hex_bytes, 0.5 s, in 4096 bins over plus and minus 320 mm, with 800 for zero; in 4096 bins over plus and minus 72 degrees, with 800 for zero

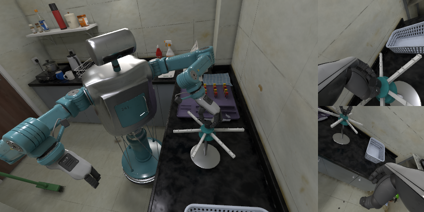R -307 454 235, -21 97 15, 86 26 -43, 52, tips 15 14 124, 21 80 125, 4 80 125. L 153 497 460, 0 100 0, -83 0 55, 25, tips 15 -24 124, 24 -64 126, 6 -65 126. Base. Camera 766, -9 62 78, 99 14 0

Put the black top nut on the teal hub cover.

8008008008008008007598008008008008008008008008007FF805830800800800E49800800800800800800800800800800800800
